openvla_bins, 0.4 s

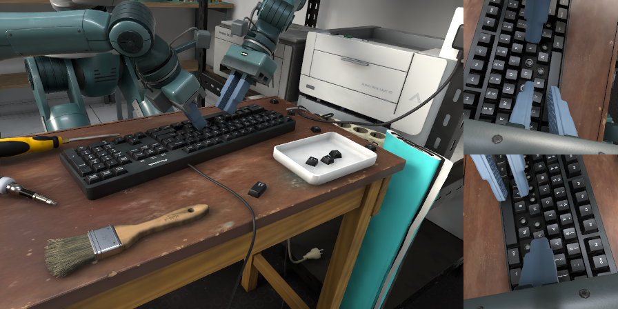R -63 -62 624, 38 56 73, 65 41 -65, 0. L -12 -101 683, -49 87 8, -62 -41 67, 19. Base. Camera 289, 7 -87 -49

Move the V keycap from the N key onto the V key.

128 128 128 128 128 128 0 127 132 129 127 141 135 0 128 128 128
